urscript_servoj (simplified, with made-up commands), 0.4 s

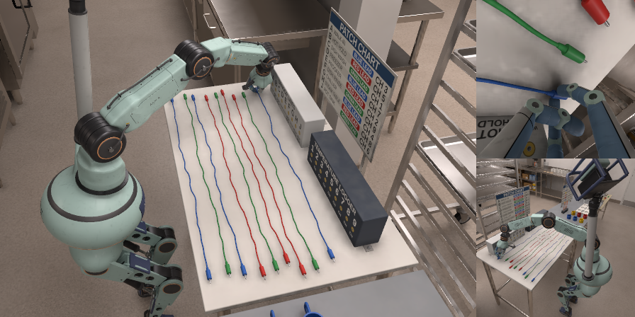R joints -27 53 52 22 56 -74, 579 405 13, 1 43 -90, 1 90 43, 19, tips 0 28 102, 11 5 146, -12 4 145. Torso joints 222. Base. Camera 131 -1050 1037, 18 71 -68, 97 -24 0
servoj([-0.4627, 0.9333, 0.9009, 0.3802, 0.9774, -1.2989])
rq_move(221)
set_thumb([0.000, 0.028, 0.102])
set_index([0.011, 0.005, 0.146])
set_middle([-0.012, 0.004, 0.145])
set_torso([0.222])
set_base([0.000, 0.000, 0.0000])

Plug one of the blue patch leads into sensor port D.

servoj([-0.4626, 0.9344, 0.8999, 0.3799, 0.9773, -1.2988])
rq_move(251)
set_index([-0.008, -0.001, 0.133])
set_middle([0.008, 0.001, 0.133])
